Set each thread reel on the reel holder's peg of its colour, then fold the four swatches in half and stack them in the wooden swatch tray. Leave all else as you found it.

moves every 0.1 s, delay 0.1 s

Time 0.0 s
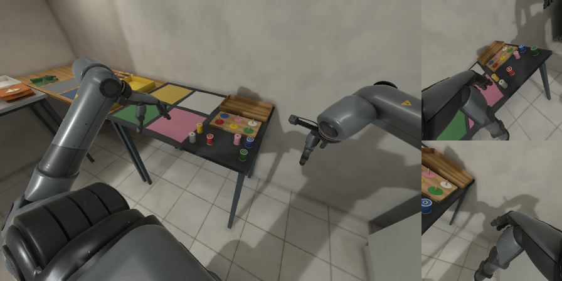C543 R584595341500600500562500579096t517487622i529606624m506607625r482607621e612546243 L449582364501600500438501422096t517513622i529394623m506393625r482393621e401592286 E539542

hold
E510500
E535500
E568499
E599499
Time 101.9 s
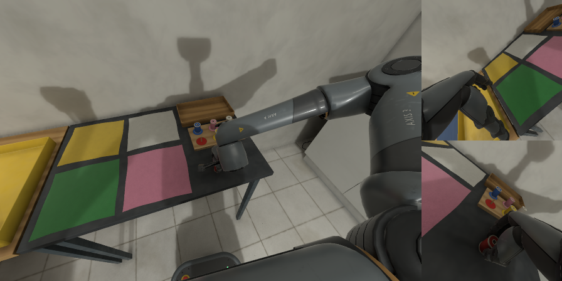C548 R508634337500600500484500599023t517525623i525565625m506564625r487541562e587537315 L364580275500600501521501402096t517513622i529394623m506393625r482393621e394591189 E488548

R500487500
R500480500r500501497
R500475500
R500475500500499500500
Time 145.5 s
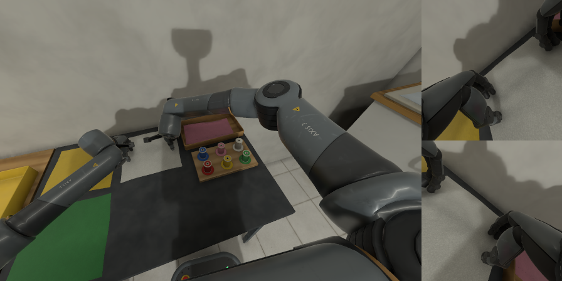C548 R453638370500600500468500595040t517518624i526575624m506575624r487540566e539552324 L408637354500600501531501405040t517481623i526425624m506425624r487460566e387592244 E488548

Ri500495500m500495500 L500505500t500495500m500504500
Rt500506500i500495500m500495500 Lt500496500i500501500m500504500
R500503501i500495500m500495500 Lt500496500m500504500
Rt500501500i500495500m500495500 Lt500496500m500504500
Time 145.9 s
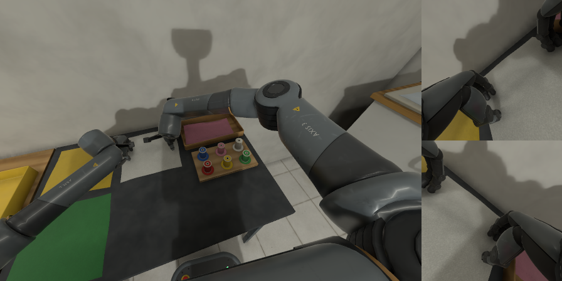C548 R453638370500600500468500595034t516519624i526570625m506569624r487540566e539552324 L408637355500600501531501405033t517478624i526426625m506430624r487460566e387592244 E488548

Ri500495500m500495500 L500505500t500495500i500501500m500504500
R500504501i500495500m500495500 Lt500495500m500504501
Ri500495500m500495500 Lt500494500m500504501
Ri499494500m500495500 L500504500t500493500m500505500
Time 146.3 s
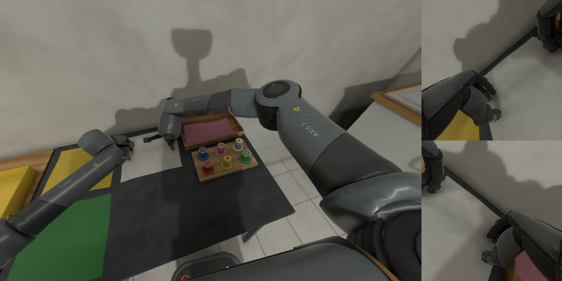C548 R453638370500600500468500595028t516519624i525565625m506563625r487540566e539552324 L408637354500600501531501405030t517476624i526425625m506435624r487460566e387591244 E488548

Ri499493499m500495500 Lm500506500
Ri500498499m500495500 Lt500492499m500506499
Rm500495500 Lt501491499m500506500
Rm500495500 L499504501t501491499m500506500
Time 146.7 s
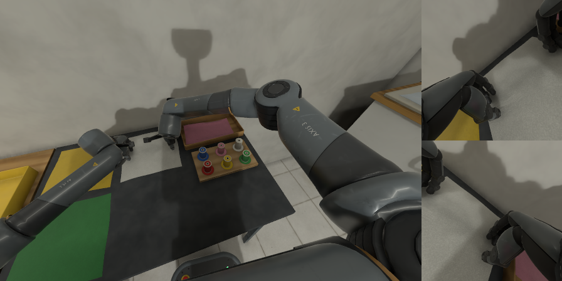C548 R453638370500600501468499595023t516520624i525563625m506557625r487540566e539552324 L408637354500600500531500405024t516474625i526426625m506441625r487460566e387591244 E488548

Rm500495500 Lt501491499m500505500
R500505501m500495500 Lt501491499m500506500
Rt500504500 Lt501491499m500506500
Rt501509499i500498500m500498499 Lt501490499m500506500
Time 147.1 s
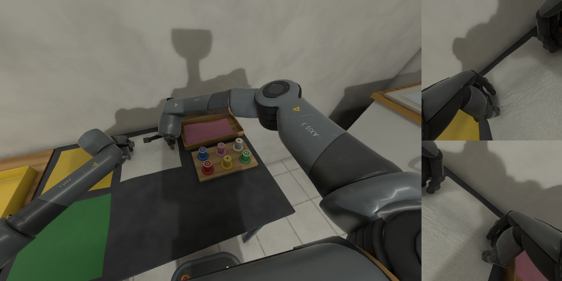C548 R453638370500600500468500595020t517520624i525562624m506552625r487540566e539552324 L408637354500600500531500405017t516471625i526426625m506447625r487460566e387591244 E488548

R501504499t501514498i500495499m500496497r500500497 Lt501490499
Rt501514497i500494499m500494497 Lt501489499
R500504502r500500497 L499504501t501489499m500501499
Rt501509498i500497499r500500497 Lt501488498
